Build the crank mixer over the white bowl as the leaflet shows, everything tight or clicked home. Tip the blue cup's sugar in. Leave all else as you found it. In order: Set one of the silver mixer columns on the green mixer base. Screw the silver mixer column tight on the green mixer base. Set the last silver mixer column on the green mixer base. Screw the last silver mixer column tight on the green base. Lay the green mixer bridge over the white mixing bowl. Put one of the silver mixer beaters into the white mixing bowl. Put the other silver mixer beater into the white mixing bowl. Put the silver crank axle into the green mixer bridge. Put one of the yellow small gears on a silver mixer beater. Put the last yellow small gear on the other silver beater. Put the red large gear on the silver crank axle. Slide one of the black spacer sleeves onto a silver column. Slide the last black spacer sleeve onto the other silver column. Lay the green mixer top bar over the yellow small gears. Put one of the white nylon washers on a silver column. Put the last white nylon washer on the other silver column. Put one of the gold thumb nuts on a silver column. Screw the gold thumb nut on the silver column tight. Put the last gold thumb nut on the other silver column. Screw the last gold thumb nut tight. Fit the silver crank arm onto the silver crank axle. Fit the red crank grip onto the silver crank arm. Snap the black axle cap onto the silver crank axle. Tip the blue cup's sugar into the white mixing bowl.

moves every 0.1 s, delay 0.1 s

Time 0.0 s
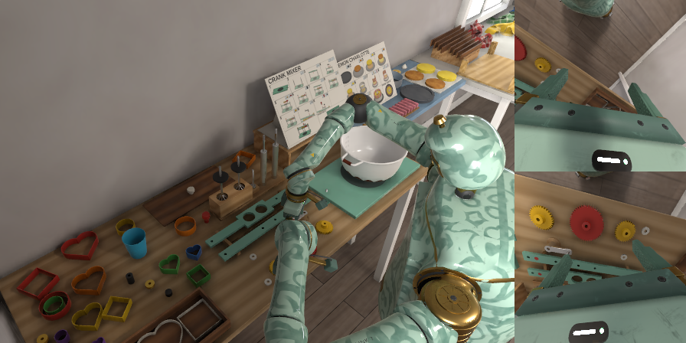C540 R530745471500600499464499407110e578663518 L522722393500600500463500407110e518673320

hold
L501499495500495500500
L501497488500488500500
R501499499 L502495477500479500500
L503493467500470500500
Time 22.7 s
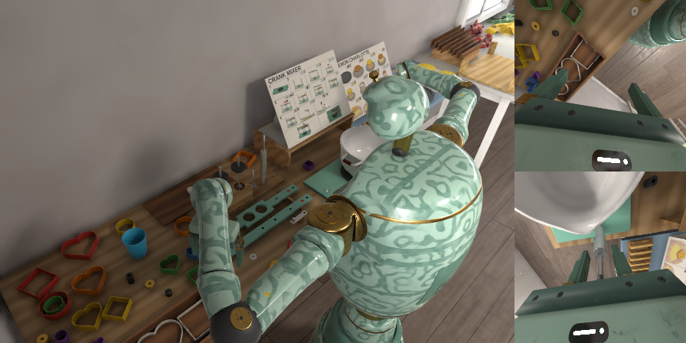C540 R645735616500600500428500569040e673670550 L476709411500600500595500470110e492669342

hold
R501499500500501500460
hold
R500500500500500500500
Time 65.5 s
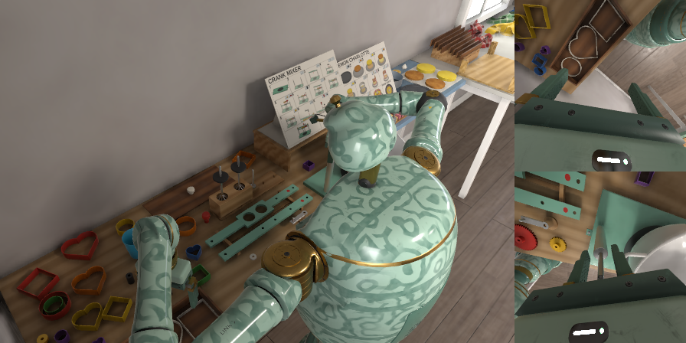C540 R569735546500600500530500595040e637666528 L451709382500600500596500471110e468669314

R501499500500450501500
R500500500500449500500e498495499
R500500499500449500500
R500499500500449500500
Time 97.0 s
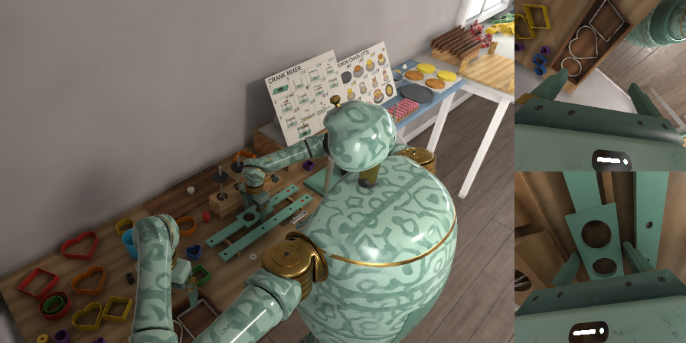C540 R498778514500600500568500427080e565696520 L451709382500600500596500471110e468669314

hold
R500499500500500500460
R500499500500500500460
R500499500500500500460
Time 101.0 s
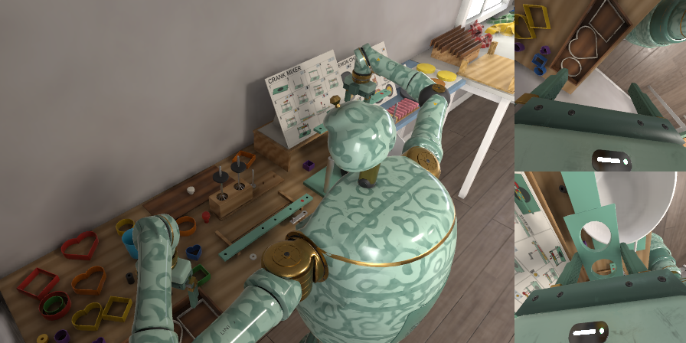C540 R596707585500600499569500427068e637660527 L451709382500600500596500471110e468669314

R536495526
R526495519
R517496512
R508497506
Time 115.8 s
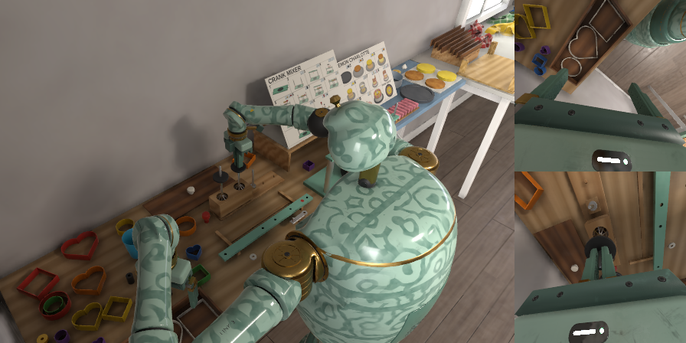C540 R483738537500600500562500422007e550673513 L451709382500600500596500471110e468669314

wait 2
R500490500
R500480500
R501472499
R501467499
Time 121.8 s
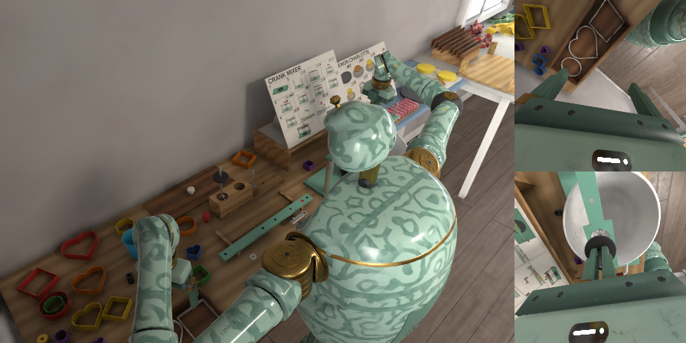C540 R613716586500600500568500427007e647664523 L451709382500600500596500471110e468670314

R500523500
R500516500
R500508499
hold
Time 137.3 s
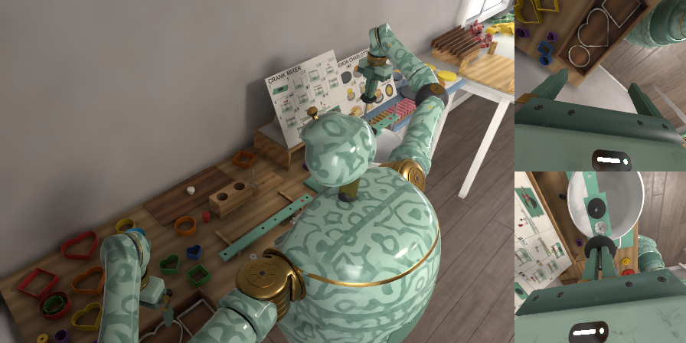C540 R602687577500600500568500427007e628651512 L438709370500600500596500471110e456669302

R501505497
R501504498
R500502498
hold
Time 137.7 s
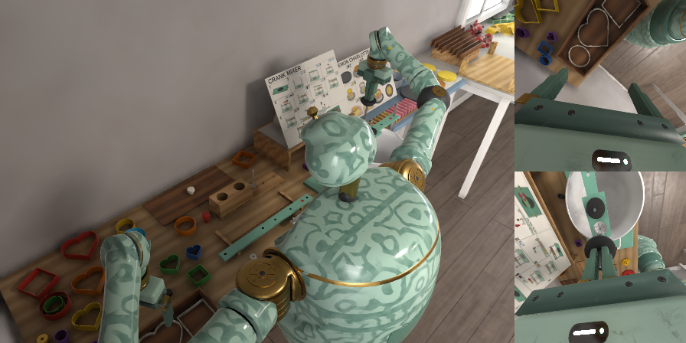C540 R602689576500600500568500427007e630653512 L438709370500600500596500471110e456669302

hold
hold
R500507500
R500516500
R500525500
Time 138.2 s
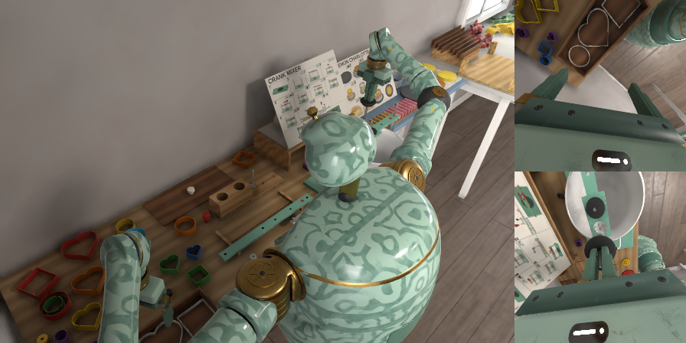C540 R602690576500600500568500427007e631654512 L438709370500600500596500471110e456669302

R500530500
R500532500
R500532499
R500532499
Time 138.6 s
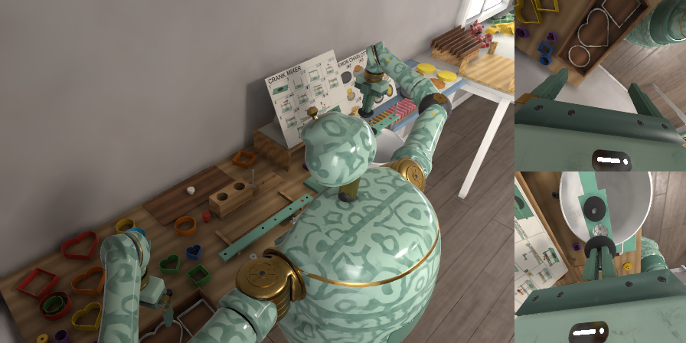C540 R602704576500600500568500427007e633660512 L438709370500600500596500471110e456669302

R500532500
R500532500
R500530500
R500524500
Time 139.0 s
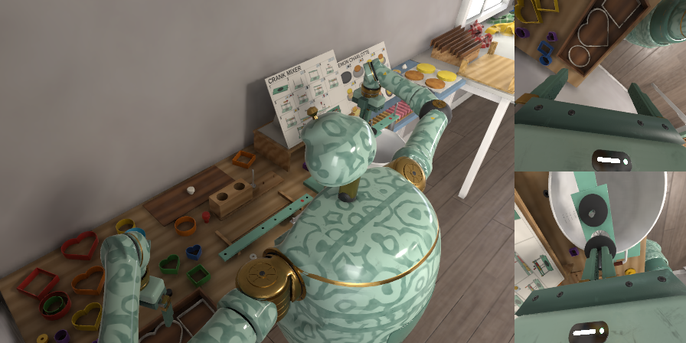C540 R602718576500600500568500427007e635665512 L438709370500600500596500471110e456669302

R501516499
R501507499
hold
hold
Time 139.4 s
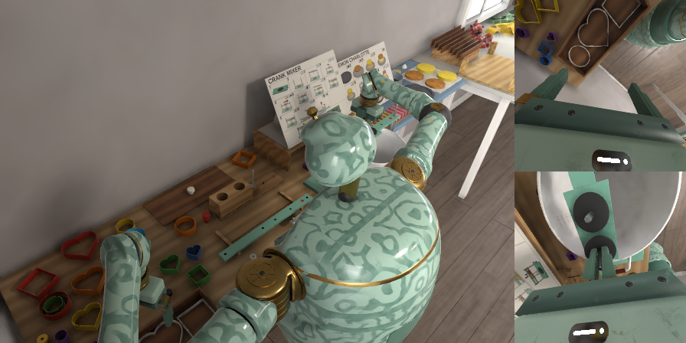C540 R602726576500600500568500427007e635667512 L438709371500600500596500471110e456669302

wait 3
R499501500
R499502499
hold
hold
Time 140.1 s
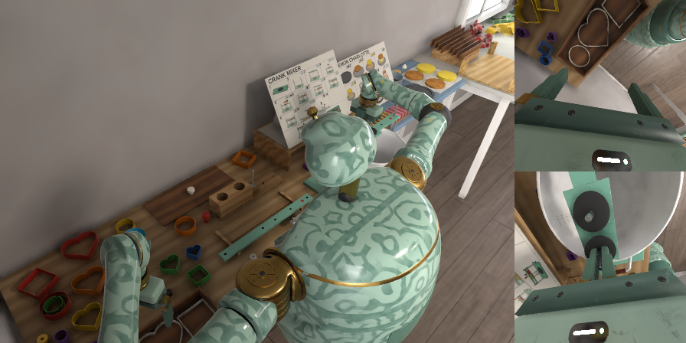C540 R602727576500600500568500427007e635667512 L438709370500600500596500471110e456669302

hold
R500503500
R500506500
hold
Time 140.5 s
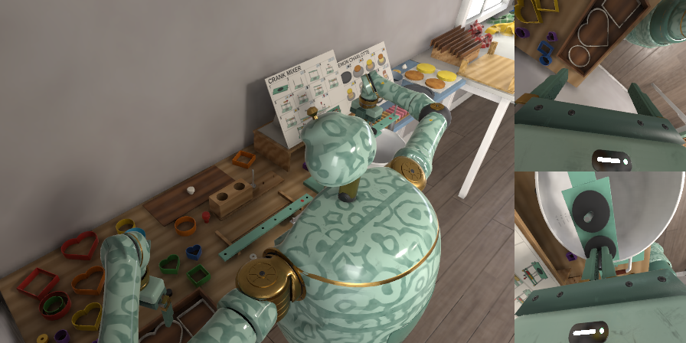C540 R602728576500600500568500427007e635668512 L438709370500600500596500471110e456669302

hold
hold
R500503500
R500506500
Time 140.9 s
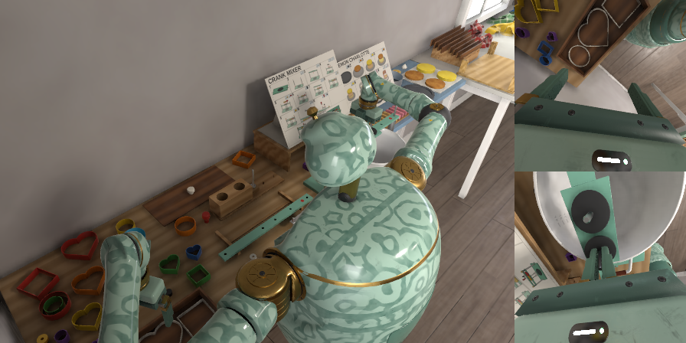C540 R602729576500600500568500427007e635668512 L438709370500600500596500471110e456669302

R500504500
hold
hold
hold
R500499499500500500525
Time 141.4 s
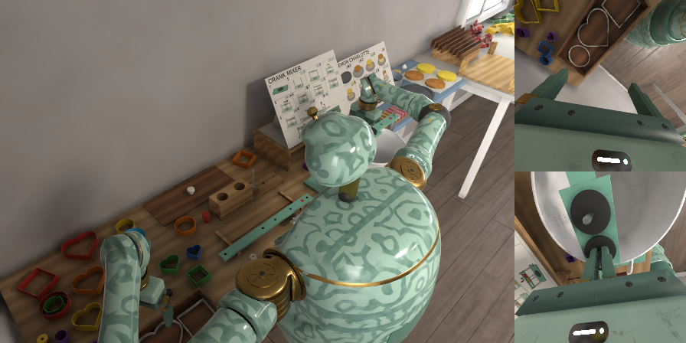C540 R602730576500600500568500427007e635668512 L438709370500600500596500471110e456669302

hold
R500499500
hold
R500498500
R500491500
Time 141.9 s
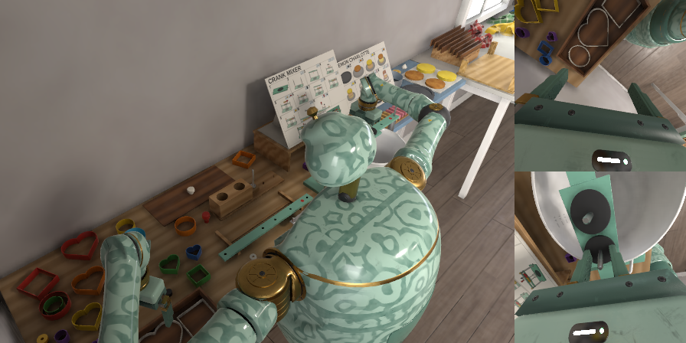C540 R602730576500600500568500427032e635668512 L438709370500600500596500471110e456669302

R500481499
R500469499
R497462499
R481470495
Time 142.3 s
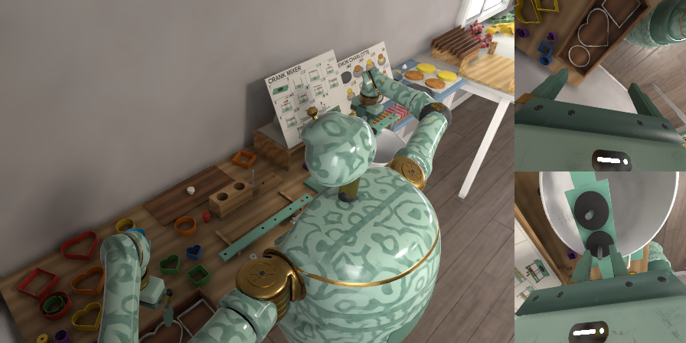C540 R602724575500600500568500427032e635667512 L438709370500600500596500471110e456669302

R464485490500501500500
R455499488
R453510488499501500500
R452515488499501500500
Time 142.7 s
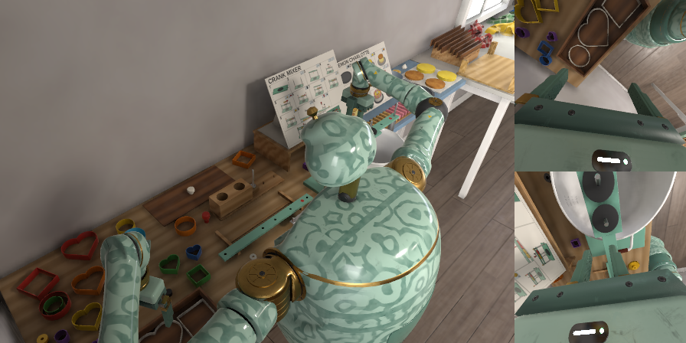C540 R591714573500600501568501426032e631663514 L438709370500600500596500471110e456669302

R453516488500501500497
R452516487500501501497e477497509
R453516487500501501500
R453516488500501500500
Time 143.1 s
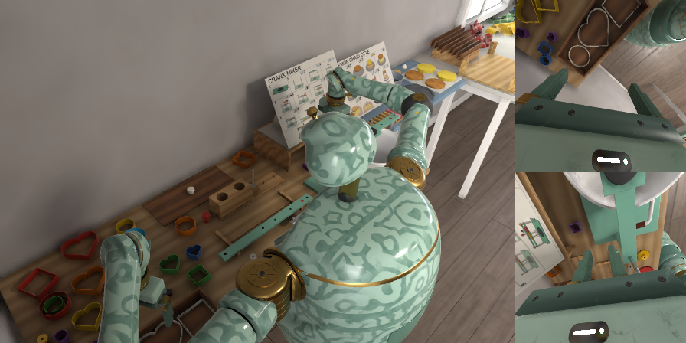C540 R570721567501600500567500426029e621662518 L438709371500600500596500471110e456670302

R452516488500501500500
R453516488500501501500
R453516488500501501500
R453516488500502501500
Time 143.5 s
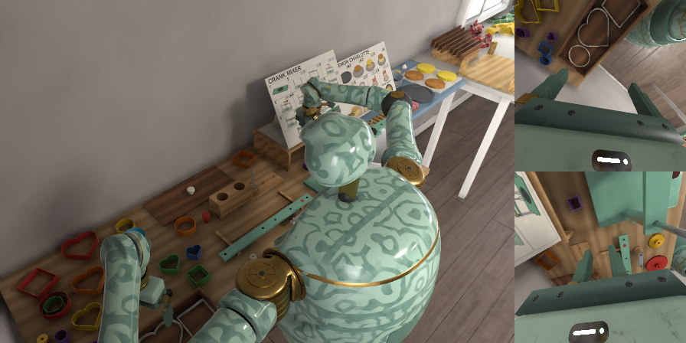C540 R549728561501600500566499425029e606663523 L438709370500600500596500471110e456670302

R452516488
R452516488501501501500
R452516488501501500500
R452516488501501500500
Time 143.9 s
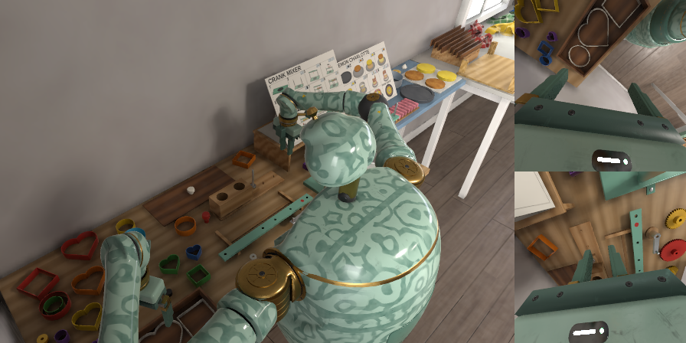C540 R525736555500600500564500423029e589667524 L438709370500600500596500471110e456670302

R453515488
R457514489500501501500
R462512491
R472509494501501501500
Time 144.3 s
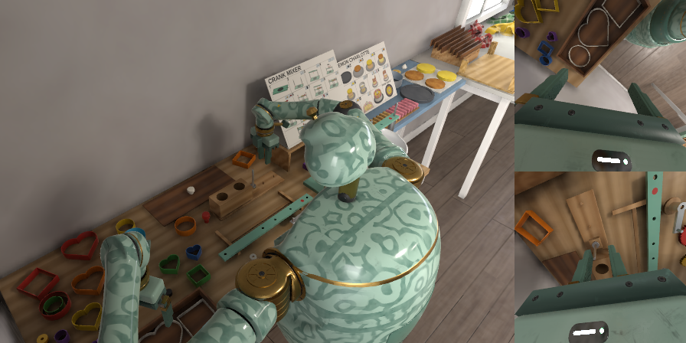C540 R505743550501600499563499422029e569672521 L438709370500600500596500471110e456670302

R483506496
R492502499
hold
hold
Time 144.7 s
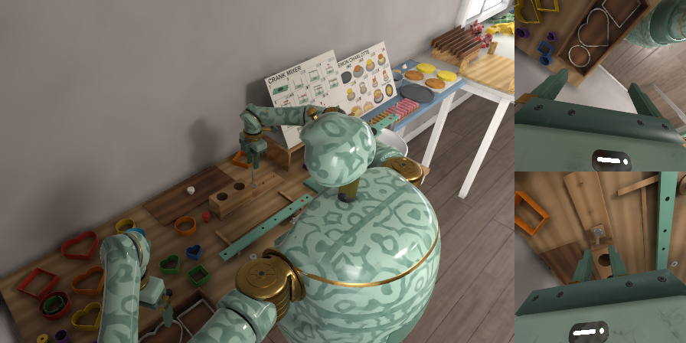C540 R496746548500600500562500421029e560675517 L438709370500600500596500471110e456670302

hold
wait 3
R501508502500500500497
R502517505500500500493
R501526504
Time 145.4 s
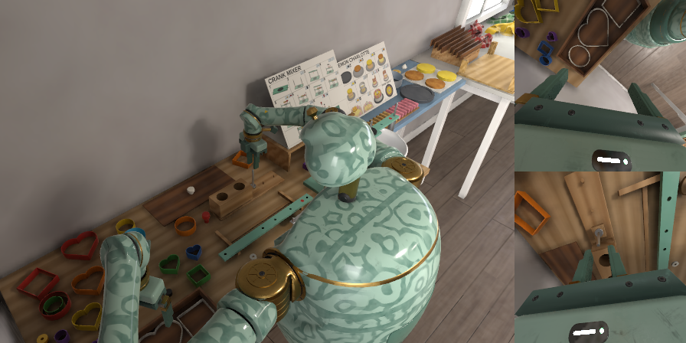C540 R496748548500600500562500422026e560676517 L438709370500600500596500471110e456670302

R500532501500500500495
R500535500
R499534500
R499528500501500501500
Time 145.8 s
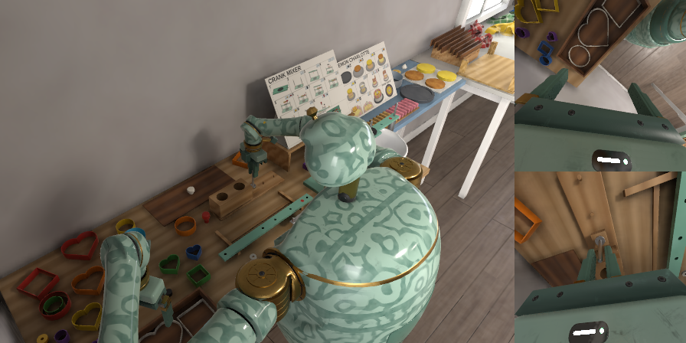C540 R497759549500600499562499422017e556684515 L438709370500600500596500471110e456670302

R499520500
R500515500
R500511500500500500497
hold
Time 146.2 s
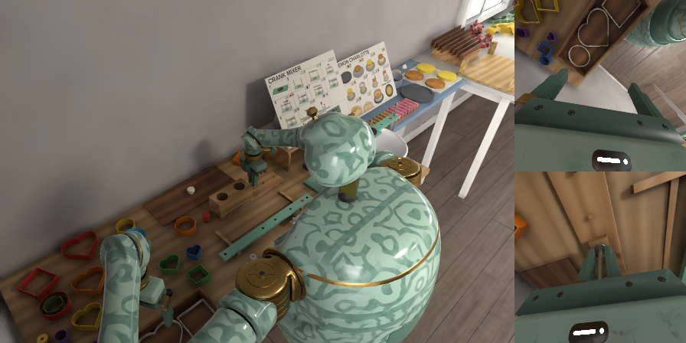C540 R497772549500600500562500422017e553691511 L438709370500600500596500471110e456670302

R500501500
hold
R501500500500500500486
hold
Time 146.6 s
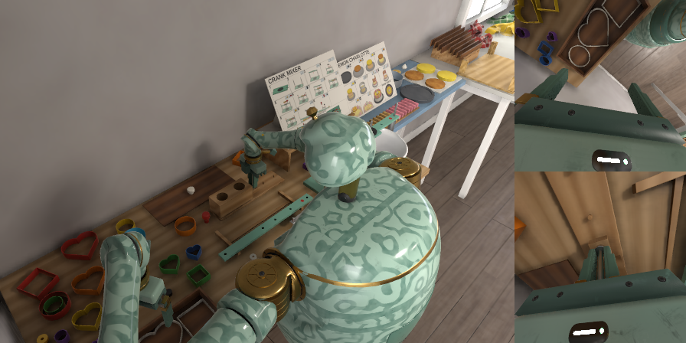C540 R497773549500600500562500422014e552692510 L438709370500600500596500471110e456670302

hold
hold
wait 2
R500490500
R502481500
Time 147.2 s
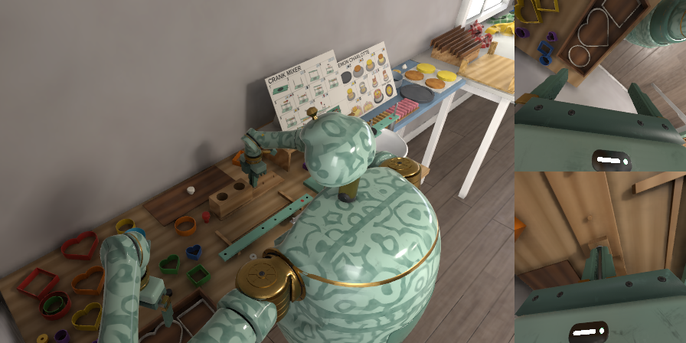C540 R497773549500600500562500422007e552692510 L438709370500600500596500471110e456670302

R509475502
R520475505
R534480509500499500500
R546487513
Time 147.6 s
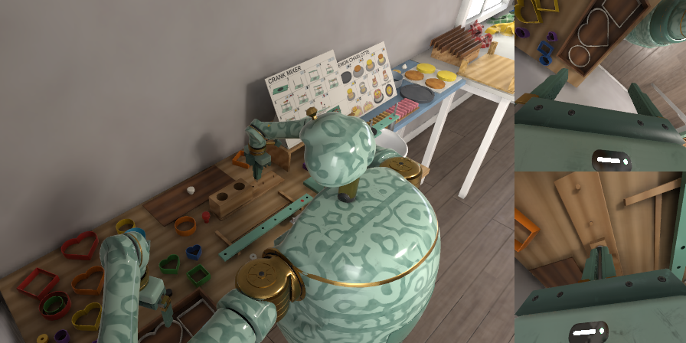C540 R500763550500600500562500422007e560685517 L438709370500600500596500471110e456670302

R551490514499499500500
R551490514
R548491513499499499500e540488506
R543492511499499499500e534489503
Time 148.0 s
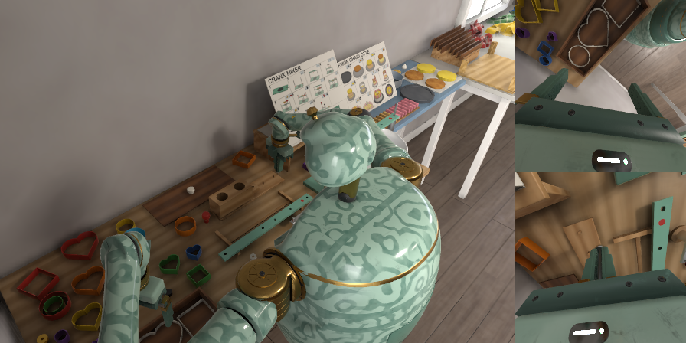C540 R524758557499600501563501423007e582680523 L438709370500600500596500471110e456670302

R532494508
R519496505
R509498503
R503499501500499500500
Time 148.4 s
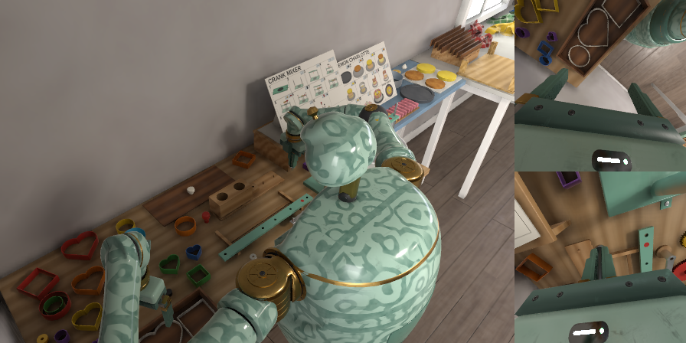C540 R536756561500600500564500423007e593676524 L438709370500600500596500471110e456669302

hold
hold
B500499500
B500492500
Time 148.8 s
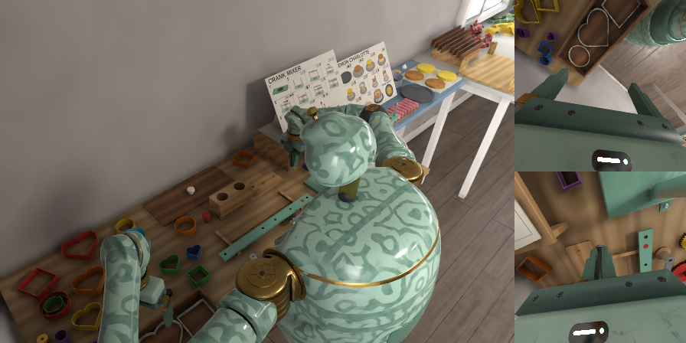C540 R536756561500600500565500424007e594676524 L438709370500600500596500471110e456669302

B501480500
B501468499
B501461499
B502459499
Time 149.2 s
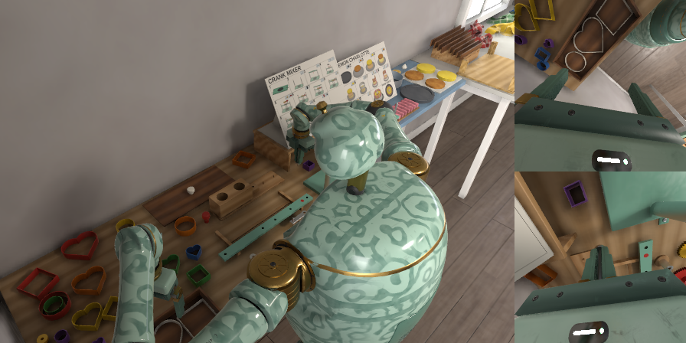C540 R544756568500600500565500424007e599676530 L446709378500600500596500471110e462669308

B502462499
B501472500
B501485500
hold
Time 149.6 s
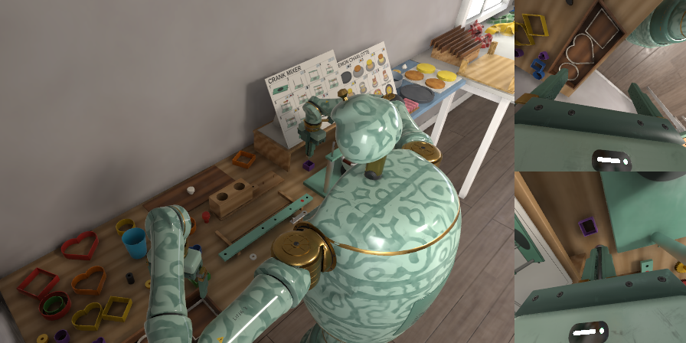C540 R554756579500600500564500424007e611676541 L456709389500600499596500471110e472669319

hold
hold
hold
hold
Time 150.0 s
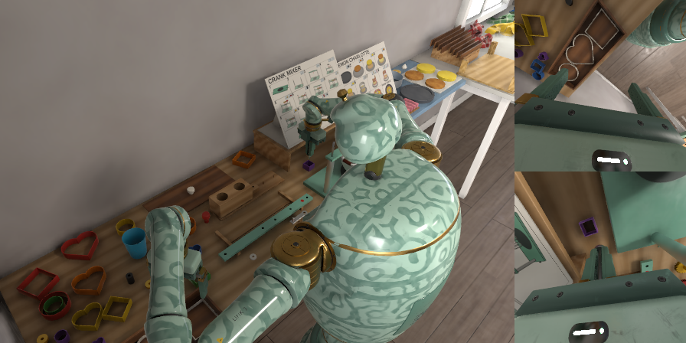C540 R554755579500600500564500423007e611676542 L456709389500600500596500471110e473669320

hold
hold
hold
hold
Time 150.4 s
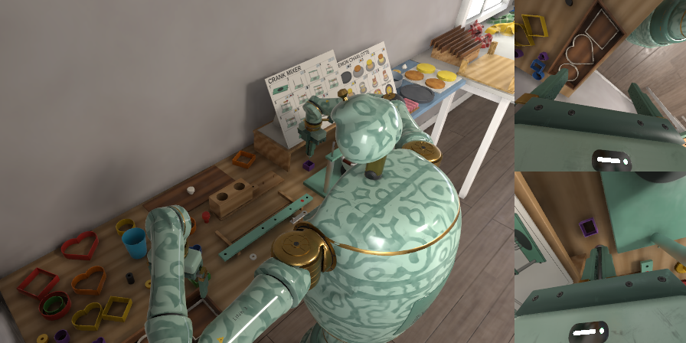C540 R554755579500600500564500423007e612676542 L456709389500600500596500471110e473669320

R506493501
R513485503
R521476506
R528470507499499500500
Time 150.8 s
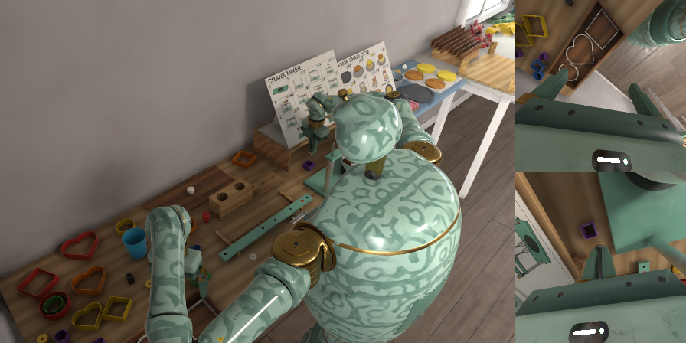C540 R558751580500600500564500424007e614675542 L456709389500600500596500471110e473669320

R532466508
R534463509
R535463510500499499500
R536464510
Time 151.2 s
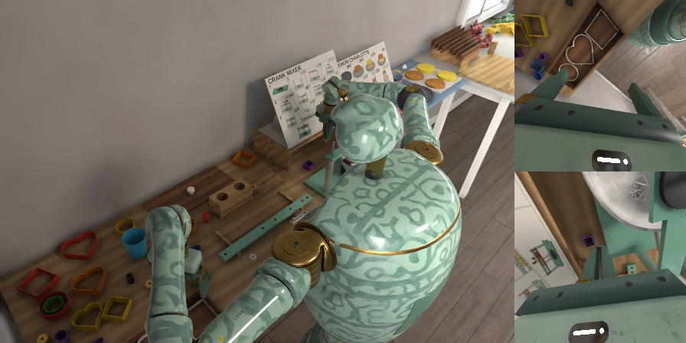C540 R570738584499600500565500424007e626668541 L456709389500600500596500471110e473669320

R539468510500499500500
R542472512
R544474513500499500500
R543474513500499499500
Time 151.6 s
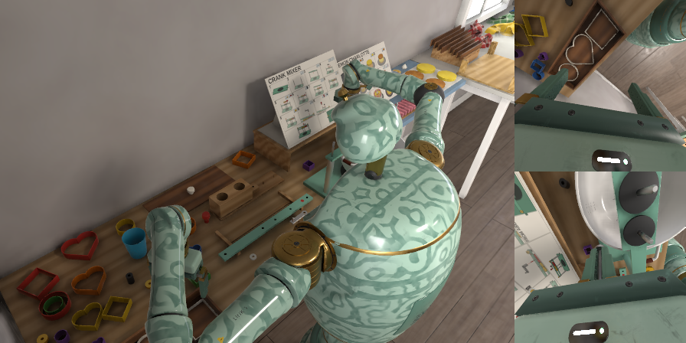C540 R589722589499600500566501425007e638664537 L456709389500600500596500471110e473669320

R544475512500499499500
R544479512
R546491514500499499500
R546504514
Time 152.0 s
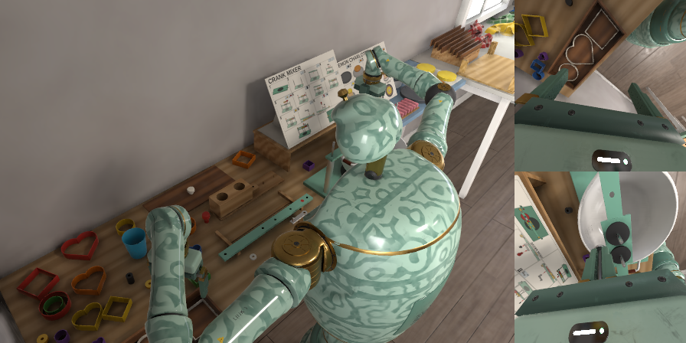C540 R609713595499600500567500426007e645662533 L456709389500600500596500471110e473669320

R540517512500499500500
R531524509
R521520506
R513512504
